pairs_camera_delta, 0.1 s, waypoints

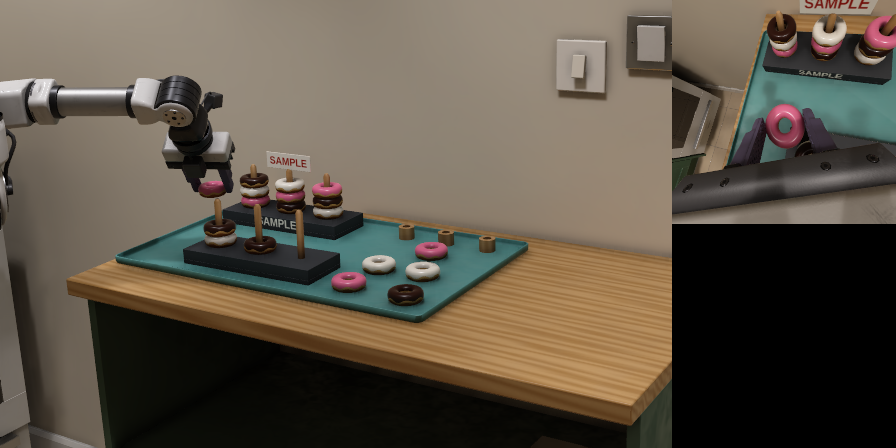R -217 -70 1970, 15 57 81, 98 2 -20, 49. Camera 624, -5 -95 -29

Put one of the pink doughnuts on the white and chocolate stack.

position x=+9 y=-14 z=-57 rotation rx=+0.7 ry=+16.0 rz=+4.6 grip=-2
